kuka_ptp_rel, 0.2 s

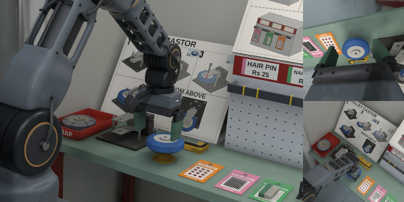R joints 0 27 103 0 50 -1, 519 -1 914, 1 0 -100, -2 100 0, 94. Torso joints 460. Camera -504 -614 1342, 81 51 -28, 54 -84 6

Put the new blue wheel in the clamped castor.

PTP_REL {A1 0.01, A2 0.65, A3 0.22, A4 0.00, A5 -0.86, A6 -0.01}
